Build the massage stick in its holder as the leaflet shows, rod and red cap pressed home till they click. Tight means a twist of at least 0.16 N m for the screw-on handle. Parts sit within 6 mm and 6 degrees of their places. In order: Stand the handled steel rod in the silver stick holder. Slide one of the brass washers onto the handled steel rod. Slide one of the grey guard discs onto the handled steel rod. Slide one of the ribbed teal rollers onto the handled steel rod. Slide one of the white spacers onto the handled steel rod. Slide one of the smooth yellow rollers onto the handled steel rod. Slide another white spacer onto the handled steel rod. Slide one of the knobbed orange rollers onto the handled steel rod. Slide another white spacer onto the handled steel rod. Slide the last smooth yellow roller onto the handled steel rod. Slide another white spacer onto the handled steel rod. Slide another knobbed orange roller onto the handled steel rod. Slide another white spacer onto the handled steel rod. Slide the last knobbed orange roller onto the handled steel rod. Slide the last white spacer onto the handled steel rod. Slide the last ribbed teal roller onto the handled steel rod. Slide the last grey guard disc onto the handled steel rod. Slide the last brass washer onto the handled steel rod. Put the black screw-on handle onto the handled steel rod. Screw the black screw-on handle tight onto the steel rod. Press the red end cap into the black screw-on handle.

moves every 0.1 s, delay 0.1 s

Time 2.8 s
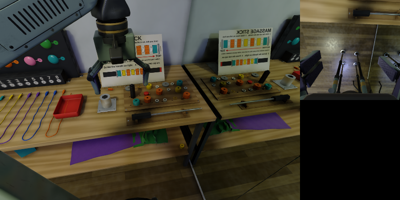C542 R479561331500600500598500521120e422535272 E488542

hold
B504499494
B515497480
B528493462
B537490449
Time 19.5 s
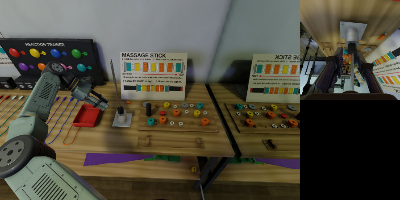C542 R441621378566575508487501599032e424584289 E511542

R512501473498474505500
R514501471498474505500
R514501472497474505500
R515501475497474505500e493480453
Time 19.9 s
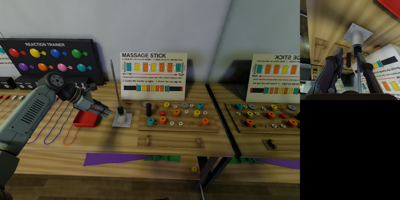C542 R446622367552581529451501587032e415584263 E511542

R517501478497474505500
R522501486496474504500
R526501496495474502500
R529500505494474501500
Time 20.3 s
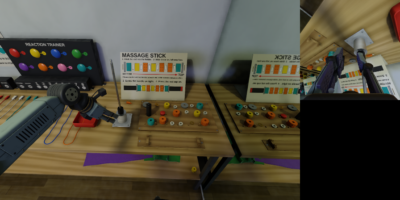C542 R454622360532585541421500562032e413574247 E511542

R531500507494474502500
R531500508494473502500
R530500508494473502500
R531500508494473502500e514478542
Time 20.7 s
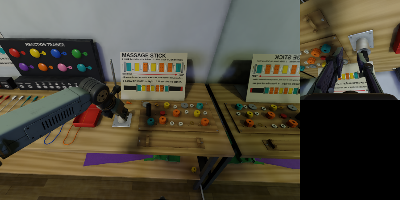C542 R467622363513590542404502527032e416557256 E511542

R530500508494474502500e512494544
R527500511494474500500e515497546
R524499516495474498500e517504547
R522500521495473497500e518510547
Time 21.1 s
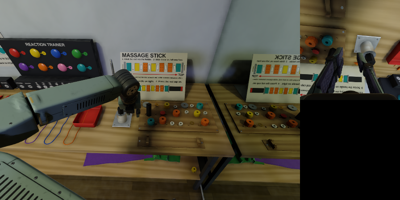C542 R480622367496593536401501488032e423551275 E511542

R519501525495474495500e520506542
R518501527496474494500
R517499526496474495500
R518499526496473495500
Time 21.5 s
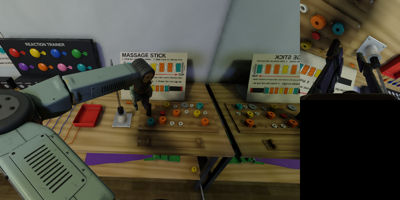C542 R488622378491596527413506451032e431553294 E511542

R518500527496474495500
R517501527496474495500
R517500526496474495500
R519500527496474495500
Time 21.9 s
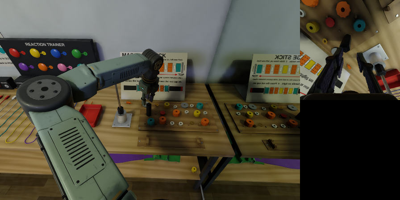C542 R495623390490598516440507421032e443554308 E511542

R519500527497474495500
R517501527497475495500
R517500527496475495500
R518501527496472494500
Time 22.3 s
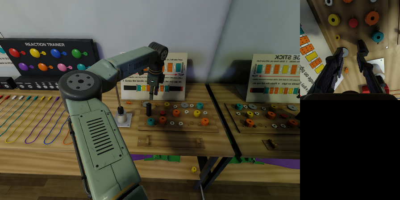C542 R503622401494600506475505403032e456558320 E511542

R517504525496470494500
R513516520497477496500
R509533513
R505543507501498500500
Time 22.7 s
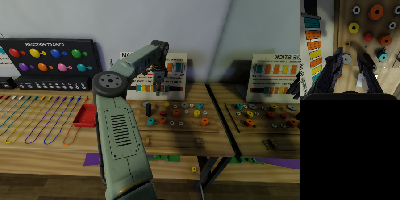C542 R509627411500600499511499401032e471563329 E511542

R501543502
R500531500
R500513500
hold
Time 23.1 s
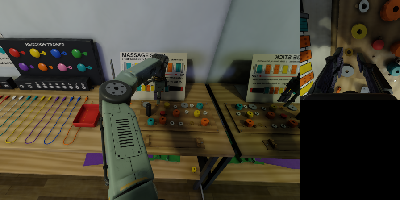C542 R510643412500600499511500401032e472572331 E511542

hold
R500507501
R500514501
R500517500
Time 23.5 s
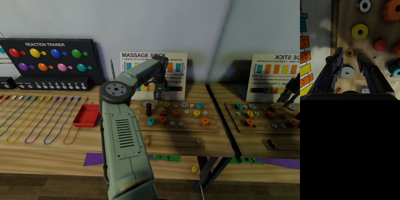C542 R510645412500600500511500401032e472573331 E511542

R499515500
R499511500
R500508500
hold
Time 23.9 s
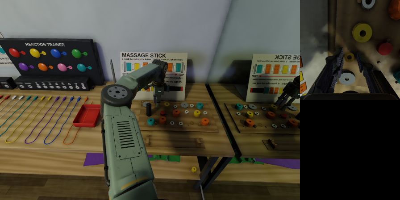C542 R510650412500600500511500401032e472576331 E511542

R500501500
hold
hold
R500501500500500500490
R500501500500500500490
R500501500500500500490
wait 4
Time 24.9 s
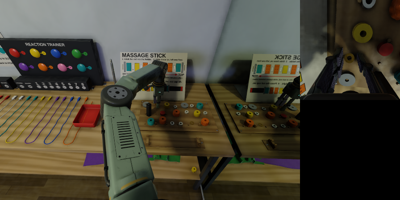C542 R510651412500600500511500401031e472576331 E511542

R500501500500500500490
hold
hold
hold
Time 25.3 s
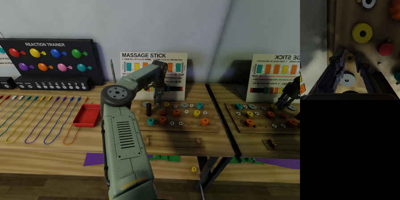C542 R510651412500600500511500401022e472576331 E511542

hold
R500492500
R499476500
R497464499499506499500
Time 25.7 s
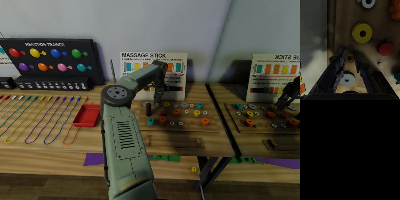C542 R510650412500600500511500401021e472576331 E511542

R495465497499516499500
R493471495498523498500
R491475494497526498500
R490478494497527498500
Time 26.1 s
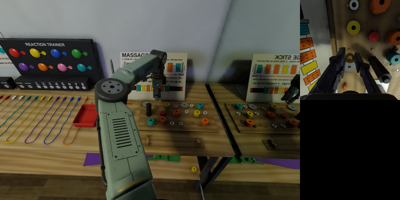C542 R508636411501600499491499400021e470569329 E511542

R490479494498528498500
R490480494498527498500
R489480494497527498500
R490479494497527498500
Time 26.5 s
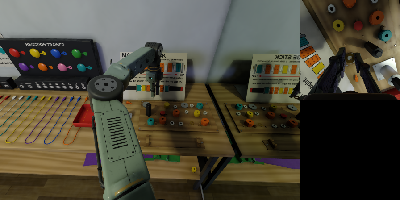C542 R503626408503600495452497412021e467566328 E511542

R490478494498528498500
R490479494498527498500
R490479493498527498500
R490479493497528499500
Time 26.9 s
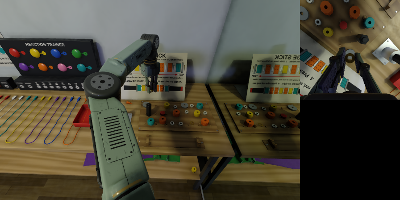C542 R499617406503599490421496439021e467562327 E511542

R490480494497527499500
R490479494498528498500
R489479494498528498500
R489479494498527498500
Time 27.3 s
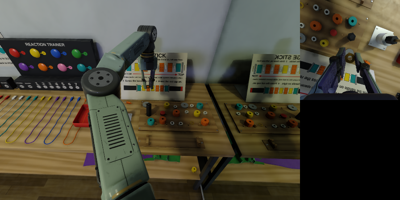C542 R495608403501599486403497476021e466559326 E511542

R490480494497527498500
R490480494497527499500
R490479494498528501500
R490478494499528502500
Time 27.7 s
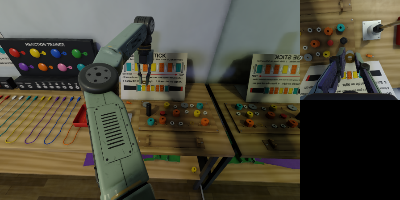C542 R490599400497599483401500516021e467555325 E511542

R489479494498527503500
R489479494498527503500
R490479494498528503500
R490479494499527503500
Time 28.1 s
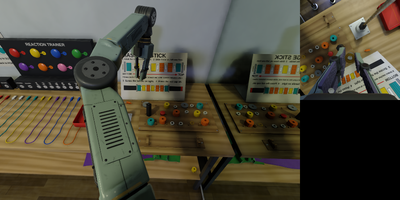C542 R486590397487598484416497554021e467549323 E511542

R489480494499527503500
R489479495498528502500
R489479495498527502500
R490479494498527503500
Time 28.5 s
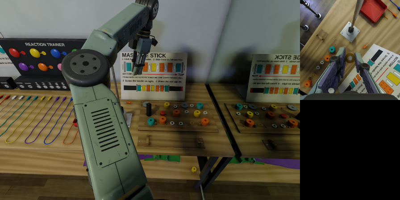C542 R481581395477597490445496583021e464544319 E511542

R489479494499527503500
R490479495499527503500
R489478495498528502500
R490479495498527502500
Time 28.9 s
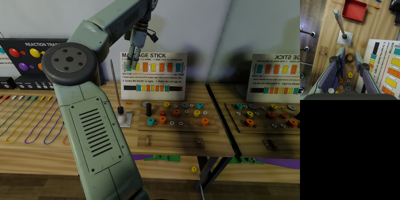C542 R477572392471596499483496598021e459538314 E511542

R490479495499527503500
R489480494499529503500
R488480494498532503500
R485482491499530503500
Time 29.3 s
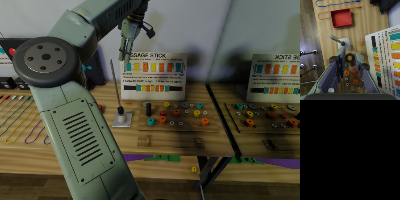C542 R472563390469594510524498597021e454534307 E511542

R479485488500525502500
R475490486501522501500
R475494486501520501500
R482497489500515501500
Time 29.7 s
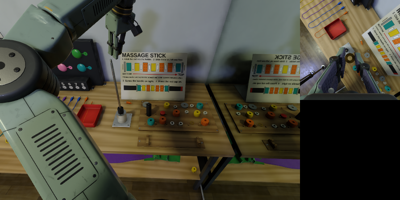C542 R464556385472593522560499580021e445532297 E511542

R492498495
hold
hold
hold
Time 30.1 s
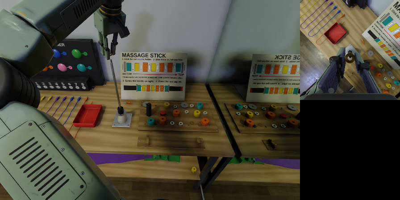C542 R459555382474593526570500571021e440533291 E511542

R500508500
R500516500
R500518501
R500517500501501500500
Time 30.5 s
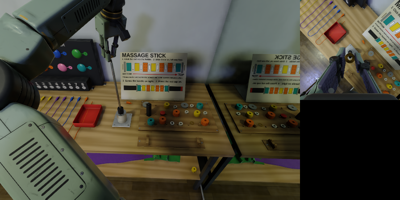C542 R459559383474593525570500571021e439535291 E511542

R500521500502501502500e491512498
R500526500503500503500
R501532499505500505500
R501535499506500506500
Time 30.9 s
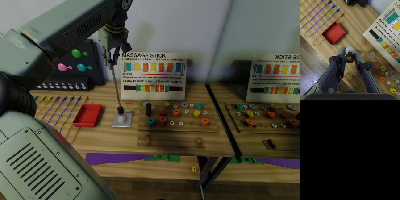C542 R459568383472592528570500571021e435539290 E511542

R501538499505500504500
R500541500502500502500
R500542500501500501500
R500543499
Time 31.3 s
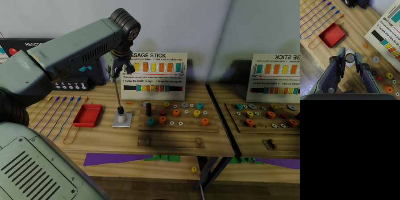C542 R460584382466588534570500571021e431545288 E511542

R500543499
R500543500
R501543500
R501542500e495522504
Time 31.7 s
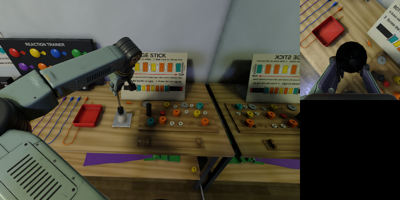C542 R460603382465587535570500571021e428553288 E511542

R500543500e495524504
R500541500
R500531499
R500520499
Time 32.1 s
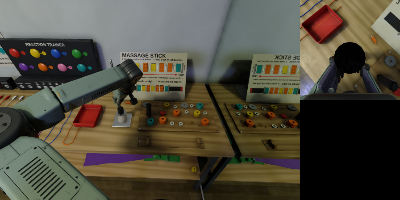C542 R460621382465587534570500571021e426562290 E511542

R500509500
R500503500
hold
hold
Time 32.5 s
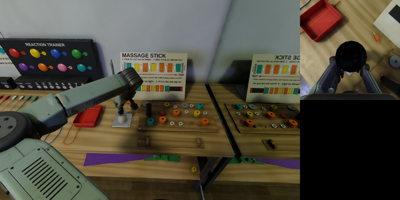C542 R460627382465587535570500571021e426564290 E511542

R500500500500500500533
hold
hold
hold
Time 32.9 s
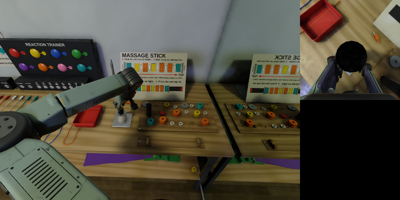C542 R460627382465587535570500571031e426564290 E511542

hold
hold
hold
hold
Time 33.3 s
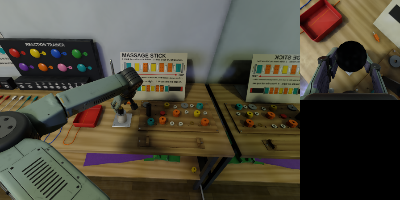C542 R460627382465587535570500571054e426564290 E511542

R506498494
R518495483
R531492480
R541492485499498499500
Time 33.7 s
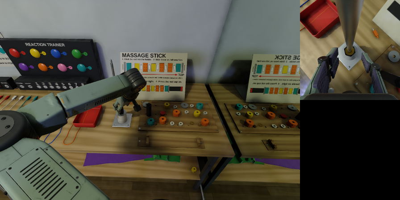C542 R465625378465587535570500571054e426563290 E511542

R549495498497497498500e522498532
R554496514496496498500e533502545
R557497524496496497500
R556499525496495497500
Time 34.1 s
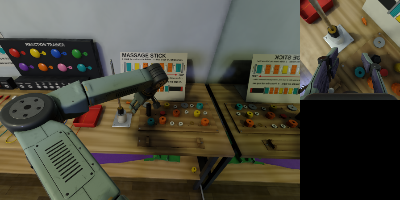C542 R487623380466589530567501574054e435562302 E511542

R555500525496495496500
R556500526497496496500
R555500526497496496500
R557500527497496496500
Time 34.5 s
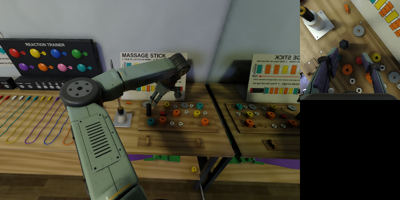C542 R510623391469593522562502579054e455563321 E511542

R556500527497496497500
R556500527497496497500
R554502526498495496500
R554504526498495495500
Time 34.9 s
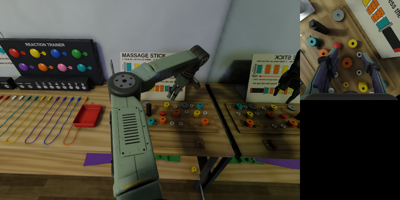C542 R534623403473595514556504583054e480566333 E511542

R545513522498496496500
R529528514
R516539509
R505542505
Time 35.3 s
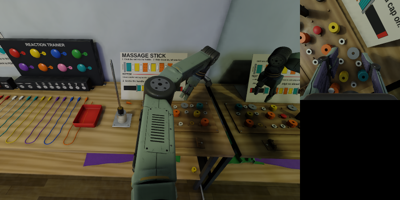C542 R551631410476597509552505585054e505571336 E511542

R500532502
R499516500
hold
R499500501
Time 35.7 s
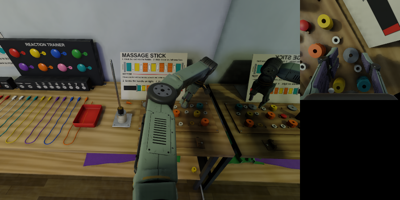C542 R552642411476597511552504585054e507578336 E511542

hold
hold
R500507500
R500514501
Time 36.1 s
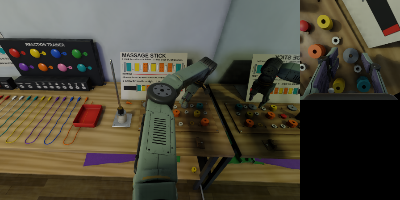C542 R552642411476597511552503585054e507578336 E511542

R500517501
R500515501
R500511500
R500508500
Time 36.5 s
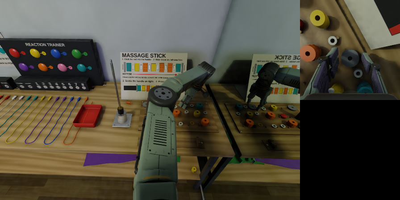C542 R552649412476597511552503585054e508581336 E511542

R500504500
hold
hold
R500500500500499500484
hold
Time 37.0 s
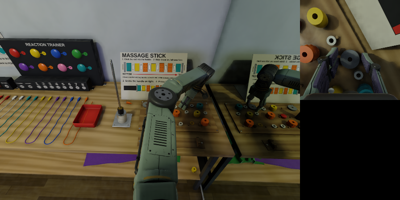C542 R552650412476597511552503585054e508582336 E511542

R501500500500500500500
R501501500
hold
hold
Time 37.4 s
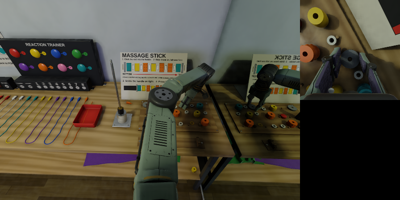C542 R552650411476597511552503585042e508582336 E511542

R500491500
R500473500
R498454500e497481501
R496443499
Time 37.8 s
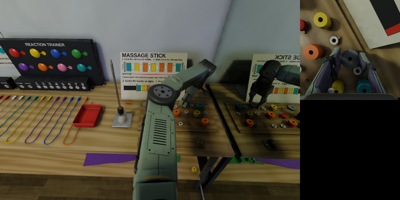C542 R552642411476597511552503585042e507579336 E511542

R487441497500503500500
R474447493500507501500
R462452489500511501500
R456454487500513500500
